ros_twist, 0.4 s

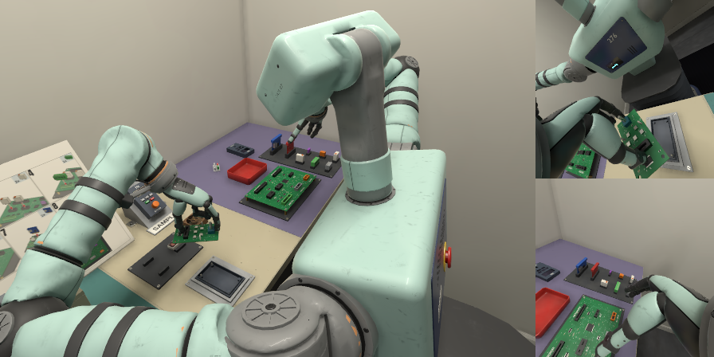R 363 -354 205, 46 3 -89, -20 -97 -13, 81, tips 13 -10 103, 18 89 104, 3 90 105. L 400 53 160, 0 0 -100, 82 57 0, 39, tips 13 -5 105, 13 -75 105, 5 -37 53. Base. Camera 48 362 564, 43 -72 -54, -86 -51 -2

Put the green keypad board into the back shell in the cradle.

right_twist: {linear: {x: 0.000, y: 0.000, z: 0.000}, angular: {x: 0.00, y: 0.00, z: 0.00}}
right_gripper: {position: 0.081}
right_thumb: {thumb_x: 0.000, thumb_y: 0.000, thumb_z: 0.000}
right_index: {index_x: 0.000, index_y: 0.000, index_z: 0.000}
right_middle: {middle_x: 0.000, middle_y: 0.000, middle_z: 0.000}
left_twist: {linear: {x: -0.061, y: -0.017, z: -0.168}, angular: {x: 0.00, y: 0.00, z: -1.08}}
left_gripper: {position: 0.023}
left_thumb: {thumb_x: 0.000, thumb_y: 0.000, thumb_z: 0.000}
left_index: {index_x: 0.000, index_y: 0.000, index_z: 0.000}
left_middle: {middle_x: 0.000, middle_y: 0.000, middle_z: 0.000}
cmd_vel: {linear: {x: 0.000, y: 0.000}, angular: {z: 0.000}}
